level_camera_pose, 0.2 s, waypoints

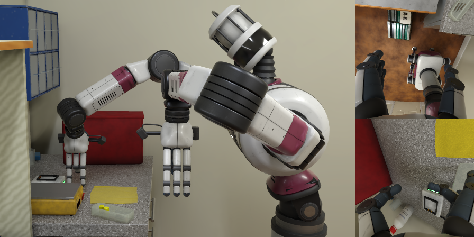R -322 428 1409, -2 82 57, 3 57 -82, 54, tips 0 -37 134, 23 103 129, 0 35 135, -23 97 134. L 4 344 1003, 0 100 0, -4 0 100, 126, tips 0 76 145, 23 -74 147, 0 -74 147, -23 -74 147. Camera 516, 0 19 98, 100 -3 0
R420607602498582557503557418054t500500500i500500500m500500500r500500500 L501586501500600500496500600126t500500500i500500500m500500500r500500500

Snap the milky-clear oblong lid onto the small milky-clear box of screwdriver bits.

R420612602498582557503557418054r500504497
